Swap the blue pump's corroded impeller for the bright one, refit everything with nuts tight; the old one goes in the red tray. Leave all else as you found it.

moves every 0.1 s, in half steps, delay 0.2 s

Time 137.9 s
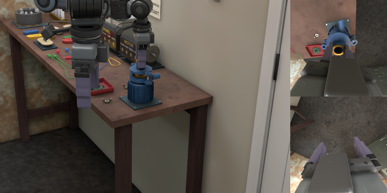C525 R468615496500600500491500400094e401516495 L498665671499600500516500401037e413608700

L500506500
L500506500
L500506500
L500506500
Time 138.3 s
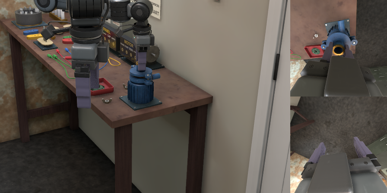C525 R468615496500600500491500400094e401516495 L498666671500600500516500401037e413608700

L502506501
L502504501
hold
hold
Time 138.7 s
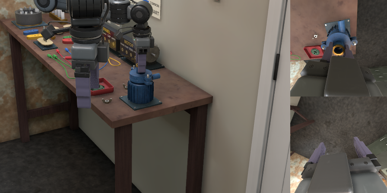C525 R468615496500600500491500400094e401516495 L498669671499600500516500401037e413608699

L500498500
hold
hold
hold
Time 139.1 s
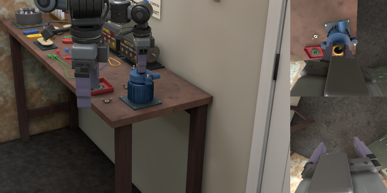C525 R468615496500600500491500400094e401516495 L498669671499600500516500401037e413608699

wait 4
L500496500500500500515
L500500500
hold
hold
hold
L500484500
L500458500
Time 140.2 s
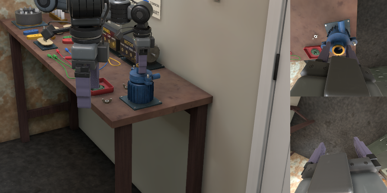C525 R468615496500600500491500400094e401516495 L498668671500600500516500401052e413608699

L495446511500486500500
L487452525500464500500
L487468525500466500500
L495486511500484500500e490500500
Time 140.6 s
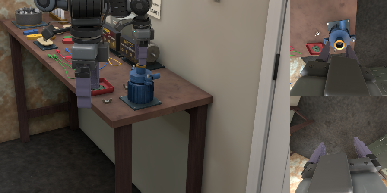C525 R468615496500600500491500400094e401516495 L498660672500600500524500403052e412608701

L499498502e492500487
Le495500484
Le497500483
L500500500500498500476
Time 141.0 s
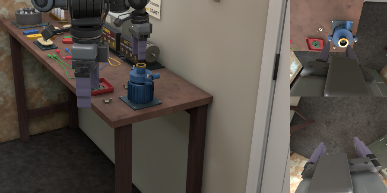C525 R468615496500600500491500400094e401516495 L496657675500600500536500407052e410608701

L489502522500466500500e484502498
L476502554500422500500e465502514
L468514565500398500500e458500524
L471528560500392500500
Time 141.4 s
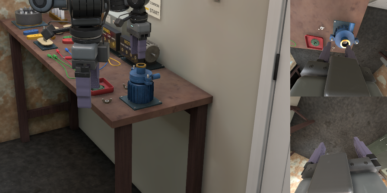C525 R468615496500600500491500400094e401516495 L494657680500600500561500421034e405609700

L476542550500392500500
L481554540502392501500
L483564534502392501500
L486572529501392498500
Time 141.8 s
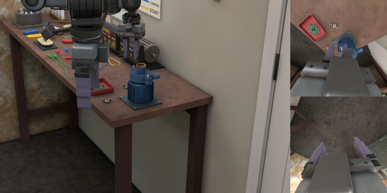C525 R468615496500600500491500400094e401516495 L489664691500600499598500482028e400608704

L487578528501396498500
L487582525500400500500
L493574517500428500500
L497558508502464501500
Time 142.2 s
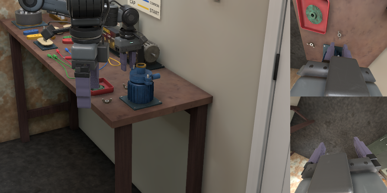C525 R468616496500600500491500400094e401516495 L485681698500600500580500560028e398608699

L499536502503486500500
hold
hold
hold
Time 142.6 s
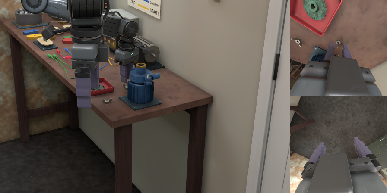C525 R468615496500600500491500400094e401516495 L484692699500600500561500579028e402608690

L500522503500498500500e505500496
L500542503500496500500e515498489
L500540500e515498489
L501526498e510498493
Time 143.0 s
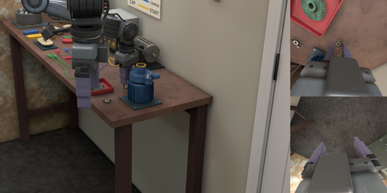C525 R468616496500600500491500400094e401516495 L484695700500600501560500580028e402608689

L498514499e505500496
Le501500498
L501500498
hold
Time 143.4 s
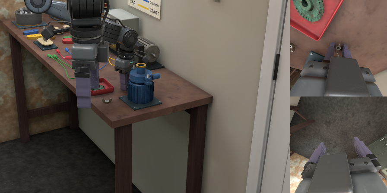C525 R468615496500600500491500400094e401516495 L484700700500600501560500580028e405607688

L500500500498500499472
hold
hold
hold
hold
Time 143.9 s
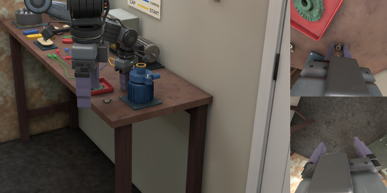C525 R468615496500600500491500400094e401516495 L484700700500600500560500580028e405607687

hold
L500496500
L500470500
L502442497502506501500
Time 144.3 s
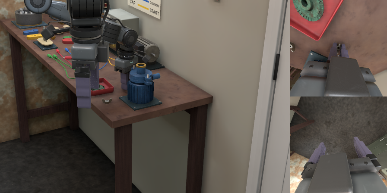C525 R468615496500600500491500400094e401516495 L484700700500600500560500580015e405607687

L508414489502522501500
L512396479499538502500
L511390471499548502500
L513390465499554502500
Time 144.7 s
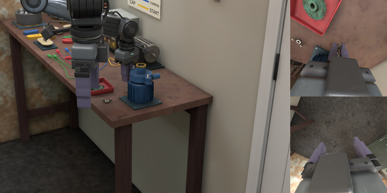C525 R468615496500600500491500400094e401516495 L486685698500600501568499573015e400608696

L514406461499552502500
L518428458499546502500
L518464458500534500500
L517496463500524500500
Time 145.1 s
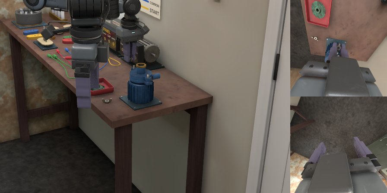C525 R468616496500600500491500400094e401516495 L488665691500600500589500546015e401608707

L512524474500514500500
L507534483498508499500
L503526492
L501512498
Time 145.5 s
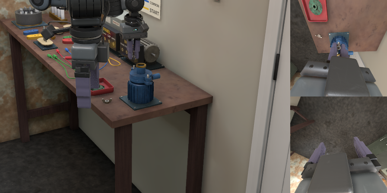C525 R468615496500600500491500400094e401516495 L492664683500600500596500527015e406608706

L502504501500500500500
L499504502
hold
hold
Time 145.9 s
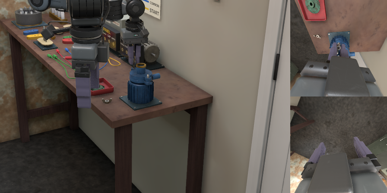C525 R468615496500600500491500400094e401516495 L492666682500600500597500525015e406608704

hold
L500502500
L500506500
L500510500
L500510500
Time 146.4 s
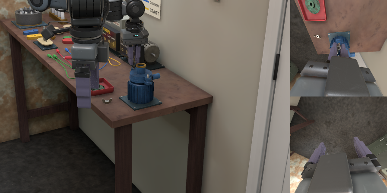C525 R468615496500600500491500400094e401516495 L492667682500600500597500525015e406608704

L500510500
L500510500
hold
L500502500
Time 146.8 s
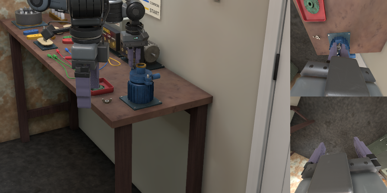C525 R468615496500600500491500400094e401516495 L492669682500600500597500525015e406608703

hold
hold
L500502500500548500500
L500502500500596500500
L500502500500612500500
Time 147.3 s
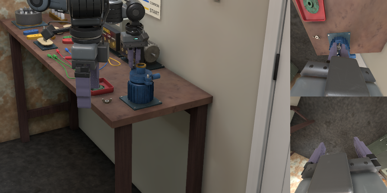C525 R468615496500600500491500400094e401516495 L492670682500600500599500511015e405608703

L500502500500614500500
L500502500500616500500
L500502500500608500513
L500502500500566500500
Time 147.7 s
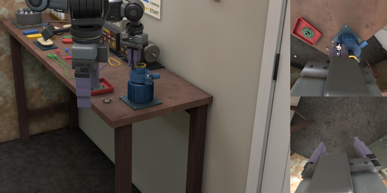C525 R468616496500600500491500400094e401516495 L492670682500600500573500432015e404608702

L500502500500524500500
hold
hold
hold
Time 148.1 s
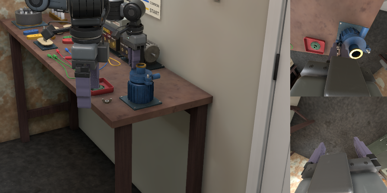C525 R468615496500600500491500400094e401516495 L492670682500600500549500413027e404608702

L500496500
L499478502
L496464505
L491474516
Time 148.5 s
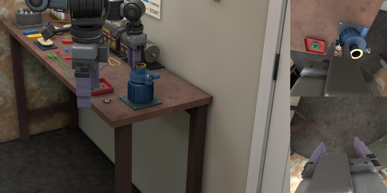C525 R468615496500600500491500400094e401516495 L492668682500600500549500413028e403608702

L484492528500500500472
L488498521
hold
hold
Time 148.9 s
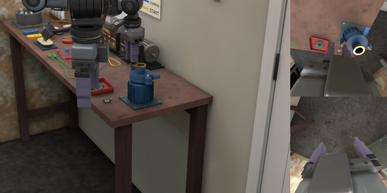C525 R468616496500600500491500400094e401516495 L489665687500600500550500413028e401608702

hold
hold
hold
hold
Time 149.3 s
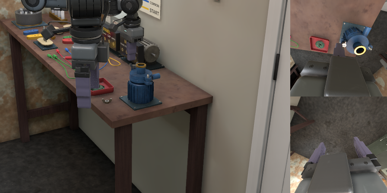C525 R468615496500600500491500400094e401516495 L489664687500600500549500413000e400608702

L500520500
L503536502
L514526508
L525508513
L530500507
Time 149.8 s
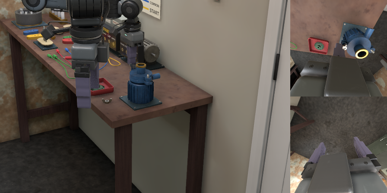C525 R468615496500600500491500400094e401516495 L490670687500600500549500413000e402608702

L526498494
L525498476
L523500462
L515500462
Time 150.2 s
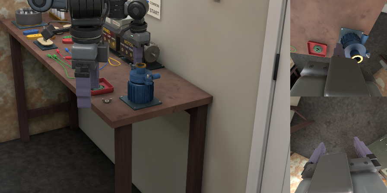C525 R468616496500600500491500400094e401516495 L496669686499600500549500413000e407608702

L497500466
L468500469
L449500468
L451500479
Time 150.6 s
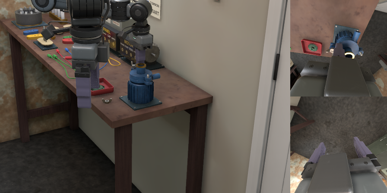C525 R468615496500600500491500400094e401516495 L497669680500600500549500413000e410608701

L464500501
L474500526
L475502538
L483502540
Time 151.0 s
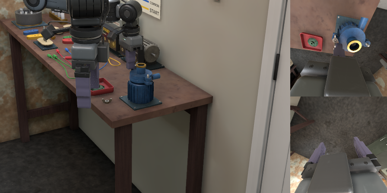C525 R468615496500600500491500400094e401516495 L488669677500600500549500413000e402608703

L503500534
L532498531
L552500530
L551498522
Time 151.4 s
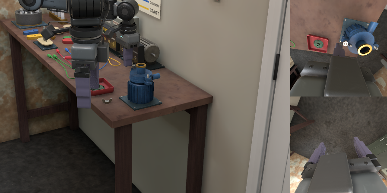C525 R468615496500600500491500400094e401516495 L486670685500600500549500413000e397608703

L536498499
L526500474
L525500462
L517500460
